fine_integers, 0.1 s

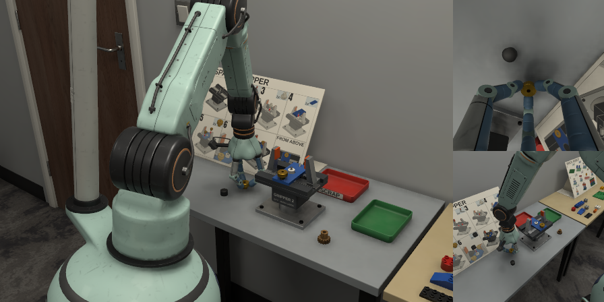R 388 299 810, 1 0 -100, 96 27 1, 21, tips 0 -19 146, 16 11 146, -15 9 146. Base. Camera -366 -781 1562, 48 75 -44, 83 -55 -3
38823,29870,80984,18919,25014,93,2128,0,-1895,14593,1644,1057,14637,-1512,866,14601,0,0,0

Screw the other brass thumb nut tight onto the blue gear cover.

38805,29731,84384,17016,26351,99,628,0,-816,14080,259,172,13898,-219,143,13921,2,-10,0
